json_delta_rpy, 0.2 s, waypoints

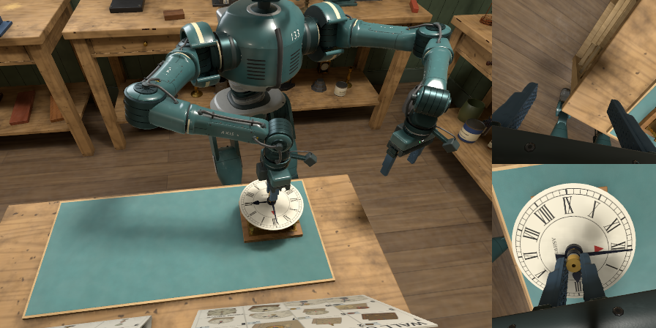R 445 -147 943, 0 0 -100, 99 -15 0, 17. L 520 197 994, 0 0 -100, 9 -100 0, 90. Base. Camera 916 -423 1632, -63 27 -73, 38 93 1

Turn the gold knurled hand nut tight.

{"right": {"position": {"x": -0.5, "y": 0.4, "z": 0.8}, "rotation": {"roll": 0.0, "pitch": 0.0, "yaw": 0.6}, "grip": 0.27}, "left": {"position": {"x": -0.1, "y": -0.2, "z": 0.2}, "rotation": {"roll": -0.1, "pitch": 0.3, "yaw": 0.2}, "grip": 0.83}, "base": {"forward": -0.1, "left": -0.4, "turn_left": 0.0}}
